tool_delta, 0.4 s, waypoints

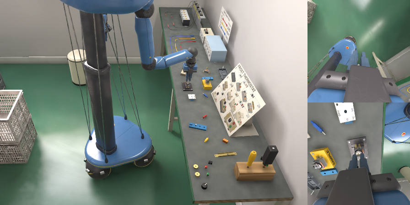R 298 1168 1592, 0 100 0, -100 0 -6, 11. L -366 1111 2025, 0 100 0, 82 0 57, 13. Base. Camera 1246, 3 66 75, 100 -4 0

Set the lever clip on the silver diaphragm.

R501500514500500500489 L500500500500500500500 B500499500
